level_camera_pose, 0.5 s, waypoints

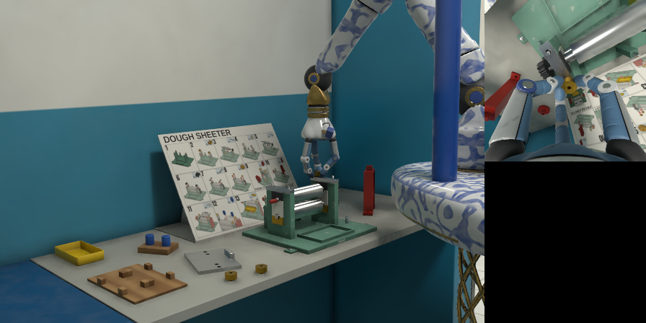R 200 258 1469, -1 100 -1, -95 0 32, 14, tips 0 -11 144, 15 15 146, -13 -3 142. Base. Camera 407, 0 15 99, 100 3 0
R550565617499600499405500532014t500500500i500500500m500500500 B500500500

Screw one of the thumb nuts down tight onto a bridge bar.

R549565618500600500405500531014t500499500i501501500m499500500
